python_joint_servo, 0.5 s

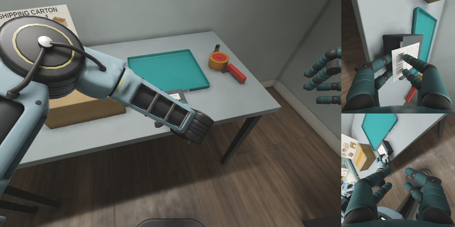R joints 100 98 -65 123 -57 87 -34, 370 -301 331, 33 47 -82, -28 -78 -56, 27, tips 19 -22 131, 19 22 131, -19 22 131, -19 -22 131. L joints 108 -7 -126 99 -121 77 130, 500 -22 79, 72 19 -67, 65 16 74, 18, tips 19 17 131, 19 -17 131, -19 -18 131, -19 17 131. Torso joints 615. Base. Head 0 52. Camera 128 -3 549, 62 0 -79, 0 -100 0
right.servo_j([1.742, 1.702, -1.128, 2.147, -0.986, 1.522, -0.586])
right.gripper.move(0.027)
right.move_thumb(0.019, -0.022, 0.131)
right.move_index(0.019, 0.022, 0.131)
right.move_middle(-0.019, 0.022, 0.131)
right.move_ring(-0.019, -0.022, 0.131)
left.servo_j([1.884, -0.115, -2.192, 1.731, -2.107, 1.340, 2.276])
left.gripper.move(0.018)
left.move_thumb(0.019, 0.017, 0.131)
left.move_index(0.019, -0.017, 0.131)
left.move_middle(-0.019, -0.018, 0.131)
left.move_ring(-0.019, 0.017, 0.131)
torso.move(0.615)
base.move(0.000, 0.000, 0.000)
head.move(-0.002, 0.902)

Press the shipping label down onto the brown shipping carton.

left.servo_j([1.885, -0.114, -2.191, 1.733, -2.106, 1.340, 2.276])
left.gripper.move(0.000)
left.move_thumb(0.019, 0.007, 0.131)
left.move_index(0.019, -0.008, 0.131)
left.move_middle(-0.019, -0.008, 0.131)
left.move_ring(-0.019, 0.008, 0.131)
